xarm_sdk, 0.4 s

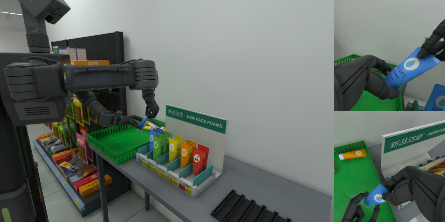R 483 142 224, -32 49 -81, 77 -38 -52, 4, tips 12 29 104, 20 45 106, 5 45 105, -8 33 51, -18 33 46. L 452 187 154, 77 -38 -52, -54 -81 -22, 37, tips 13 -13 105, 20 -63 105, 5 -62 106, -9 -35 47, -19 -35 43. Base. Camera 253 -796 535, 32 90 -28, 94 -33 1
right.set_servo_cartesian([483.1, 142.5, 224.5, -147.3, -14.7, 54.6])
right.set_gripper_position(38)
right.move_thumb(12.4, 28.6, 104.4)
right.move_index(19.6, 44.6, 106.0)
right.move_middle(5.2, 45.1, 105.4)
right.move_ring(-7.9, 33.4, 51.0)
right.move_little(-17.6, 32.9, 46.2)
left.set_servo_cartesian([451.8, 186.8, 153.8, -157.3, -56.0, -53.0])
left.set_gripper_position(387)
left.move_thumb(12.5, -13.1, 104.9)
left.move_index(20.0, -62.7, 105.5)
left.move_middle(4.9, -62.1, 105.8)
left.move_ring(-8.5, -34.7, 47.3)
left.move_little(-18.6, -34.6, 43.1)
base.move(0.0, 0.0, 0.0)

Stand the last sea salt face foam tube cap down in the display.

right.set_servo_cartesian([482.0, 140.3, 224.9, -148.0, -15.0, 55.7])
right.set_gripper_position(0)
right.move_thumb(13.8, 43.4, 99.4)
right.move_index(17.8, 36.2, 102.8)
right.move_middle(4.5, 38.4, 102.3)
right.move_ring(-7.9, 33.4, 49.4)
right.move_little(-17.7, 33.9, 43.9)
left.set_servo_cartesian([434.9, 209.5, 165.3, -158.8, -53.8, -52.8])
left.set_gripper_position(477)
left.move_thumb(12.5, -10.4, 104.8)
left.move_index(19.9, -67.0, 105.5)
left.move_middle(4.9, -68.1, 105.7)
left.move_ring(-8.5, -34.1, 50.3)
left.move_little(-17.6, -33.1, 45.7)
base.move(0.1, 0.1, 0.0)
